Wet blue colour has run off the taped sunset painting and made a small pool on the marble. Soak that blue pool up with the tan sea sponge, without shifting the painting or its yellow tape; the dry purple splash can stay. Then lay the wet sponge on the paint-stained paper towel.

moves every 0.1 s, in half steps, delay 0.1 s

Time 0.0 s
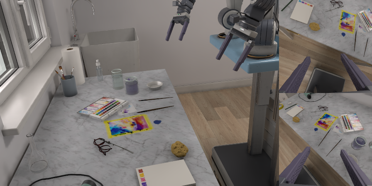C526 R532599602460574447431514571080e612501636 L571600498454589500451475584080e624502554

hold
L495504496498504501500
L489510490498512501500
L478518481497522502500
L470526472495532503500
L462534467492540505500
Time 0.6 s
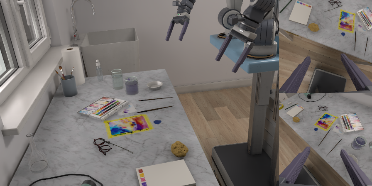C526 R532599602460574447431514571080e612501636 L570601497454589502456475586080e623501550

L459538462490544506500
L458538463490546506500
L458538460490546504500
L458538460490548504500
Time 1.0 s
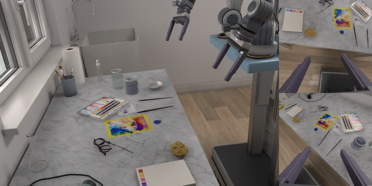C526 R532599602460574447431514571080e612501636 L563607491452588509479479595080e616502534

L458538460490548504500
L459538462490546506500
L459538462490546506500
L459540462490546506500
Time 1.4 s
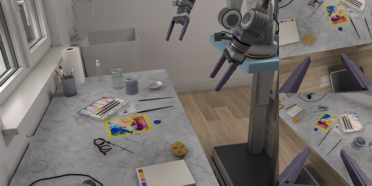C526 R532599602460574447431514571080e612501636 L556614484454587518509484598080e607507516

L458540460492546505500
L458540460492546505500
L458538460492546505500
L461538461490546506500
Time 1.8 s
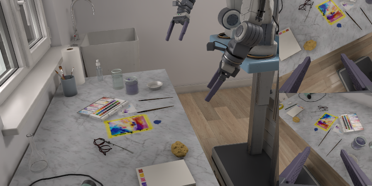C526 R532599602460574447431514571080e612501636 L550620478457587525532489594080e601512507

L460538459490546506500
L460538459489546505500
L458538460490546504500
L461540461490546504500
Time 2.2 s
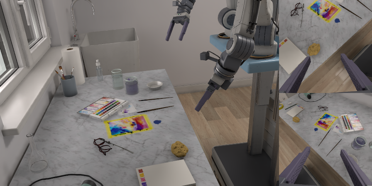C526 R532599602460574447431514571080e612501636 L543627471462587531557496582080e594521497

L463540460492546505500
L461542461490546506500
L459546462490546506500
L455560470490544506500
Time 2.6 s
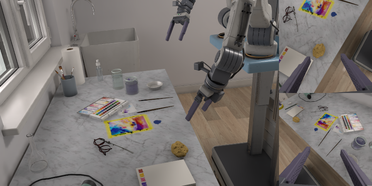C526 R532599602460574447431514571080e612501636 L536633464469588536577501564080e586531490

L452580481492542505500
L457588496493532504500
L466582510497520502500
L478560514497510502500
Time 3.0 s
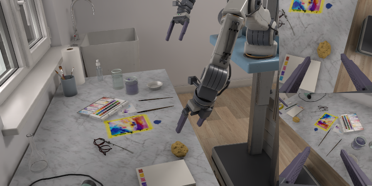C526 R532599602460574447431514571080e612501636 L529645460475589539590506543080e578545484

hold
L496514505
hold
hold
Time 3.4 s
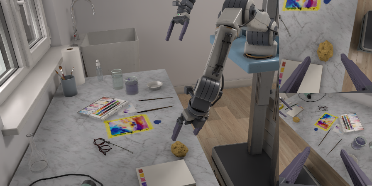C526 R532599602460574447431514571080e612501636 L526653462476589538592507539080e575550483

hold
L495516508
L490536514
L485556521
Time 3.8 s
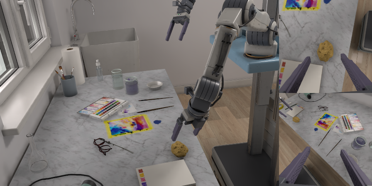C526 R532599602460574447431514571080e612501636 L526653462476589538592508539080e575550483

L483564525
L484560524
L486554523
L488546519
